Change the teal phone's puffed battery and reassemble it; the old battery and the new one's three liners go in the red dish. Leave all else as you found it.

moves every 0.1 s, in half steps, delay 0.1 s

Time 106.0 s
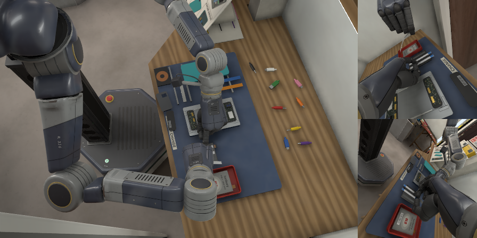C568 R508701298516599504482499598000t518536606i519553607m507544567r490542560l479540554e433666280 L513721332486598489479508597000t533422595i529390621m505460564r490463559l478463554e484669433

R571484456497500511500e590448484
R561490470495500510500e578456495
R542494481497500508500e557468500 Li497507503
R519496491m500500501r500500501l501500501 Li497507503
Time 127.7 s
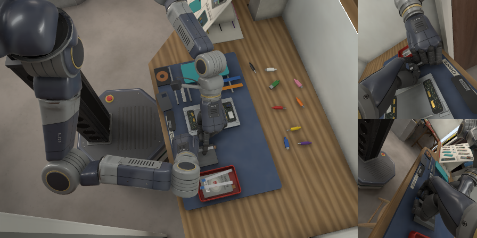C568 R498724314517598504480499598002t517534607i518559608m506544574r490540566l479539560e424678292 L513722330486598489477507597000t533422595i530387620m505460564r490463559l478463554e485668432

Ri501495500 Li498507503
Ri500495500 Li498506503
Rt500503499i500498499r500500499l500500499 Li498507503
Rt501508497i501495496m500500497r500500497l500500498 Li497508503
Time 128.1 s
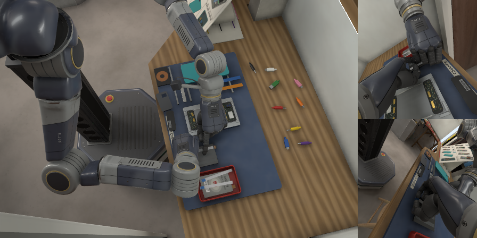C568 R498724314517598504480499598001t517532607i519553608m506544574r490540566l479539560e424678292 L513722330486598489477508597000t533422595i529388620m505460564r490463559l478463554e485668432

Rt501505498i501498498l501500497
Rt500505498i500497498m500500497r500500497 Li497509503
Ri500496498m500500497r500501497l501501498
Rt500506498i501494497m500500497l500501498
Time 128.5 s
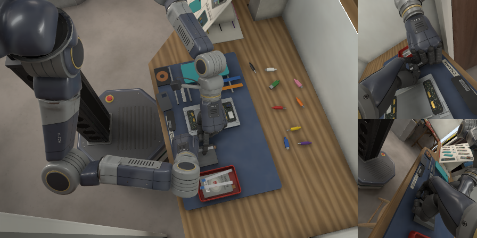C568 R498724314517598504480499598000t518535606i519553608m506544571r490540563l479539557e424678292 L513722330486598489477508597000t533422595i529388621m505460564r490463559l478463554e485668432

Rm500500497r500501498 Li498509503
R499498501t501507497i502493496r500501498l500501498
R501492501t501508496m500500498r500501498 Li498510503
R503484503t501509496i501492495m500500498r500501498
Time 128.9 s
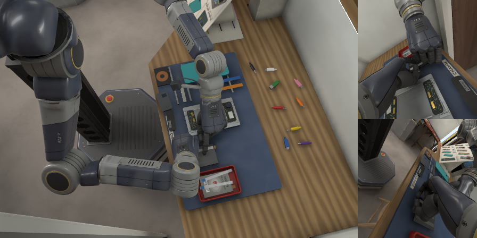C568 R498724314517598504480499598000t518535606i520553608m506544568r490541561l479540555e424678292 L513722330486598489477508597000t533422595i529389621m505460564r490463559l478463554e485668432

R505476506500500497500t500510495i500491494l500500499 L498510507
R507472505502500493500 Li497510504
R507468505502500490500t501511494i501490493m500500499r500500498l500500499 Li497510504
R505466506502500490500t501510495i501493496m500501498l500501499 Li497511504
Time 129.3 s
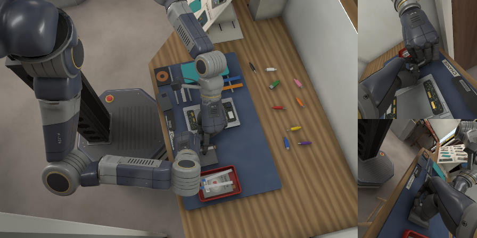C568 R500719314519598505480499598000t517538606i520549606m506544566r490542559l478541553e424678291 L513721330486598489477508597000t533422595i529389621m505460564r490463559l478463554e485668432

R501466504502500493500t501510495i501492496r500501498l500501498e498492491
R497464500 Li498510503
R483468496499500501500t502510495
R465474491500500506500t502512494i501491494m500500499
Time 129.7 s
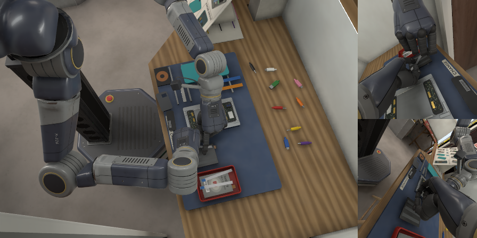C568 R501712315525597506480499598000t517539606i520549606m506545564r490543557l478542552e423676290 L513721330486598489477508597000t533422595i529389621m505460564r490463559l478463554e485668432

R451482487500500508500 Li497511503
R447488480498500510500
R464488463497500508500r499500499
R492482446
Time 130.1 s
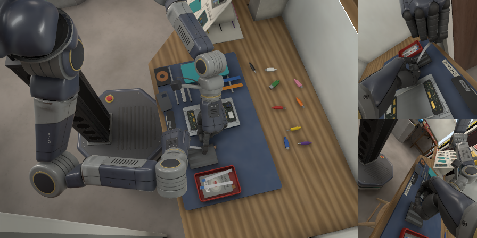C568 R491707311519598505480499598000t517539606i520549607m506545563r490543557l478542551e418675290 L513721330486598489477508597000t533422595i529390621m505460564r490463559l478463554e485668432

R530474444500500503500e535462458
R561470451500500503500e564454451
R581470462498500504500e585454457 Li498510503
R589472471498500504500e592442459
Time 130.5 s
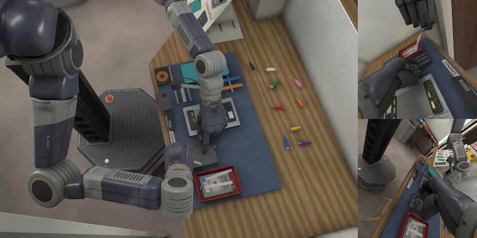C568 R496702300516599504480499598000t517539606i520549607m506545563r489543556l478542551e424668282 L513721330486598489477508597000t533422595i528391621m505460564r490463559l478463554e485668432

R590480478497502508500e594434464 Li498509503
R583488482497502511500e593444481
R564492488497502508500
R543494491497502505500
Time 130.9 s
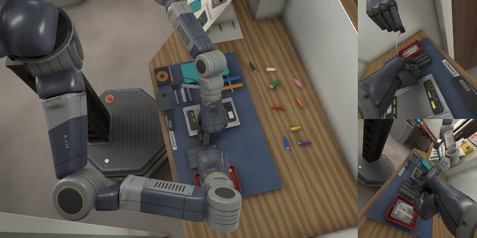C568 R516698294509600503481499598000t517539606i520549607m506545563r489543556l478542551e445655275 L513721330486598489477508597000t533422595i529391622m505460564r490463559l478463554e485669432

R520496495 Li498508503
R504498499
hold
hold
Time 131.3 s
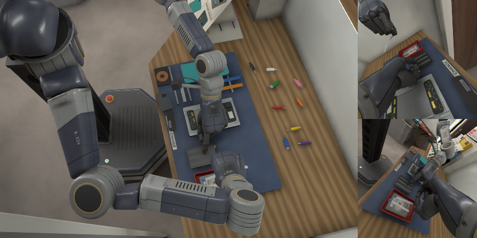C568 R522697292507600502482499598000t517539606i520549607m506545563r489543556l478542551e453652276 L513721330486598489477508597000t533422595i529391622m505460564r490463559l478463554e485669432

Li498508502
hold
R499500501
R497502500 Li498507502
